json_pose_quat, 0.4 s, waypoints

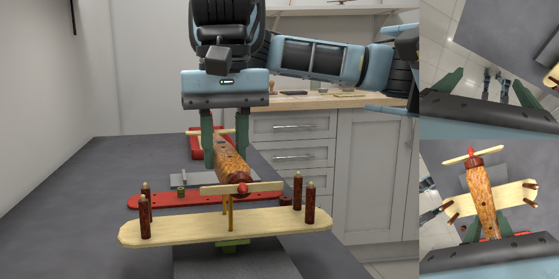R 535 -154 158, 0 -1 -100, 97 -24 0, 34. L 445 169 202, 0 0 -100, 0 -100 0, 110. Base. Camera 713 254 288, -35 -91 -22, -93 36 -3
{"right": {"position": [0.535, -0.154, 0.158], "rotation": [0.002, 0.788, 0.616, -0.002], "gripper": 0.034}, "left": {"position": [0.445, 0.169, 0.202], "rotation": [0.000, 1.000, 0.001, 0.001], "gripper": 0.110}, "base": [0.000, 0.000, 0.000]}

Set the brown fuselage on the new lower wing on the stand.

{"right": {"position": [0.535, -0.154, 0.153], "rotation": [0.002, 0.788, 0.616, -0.001], "gripper": 0.028}}
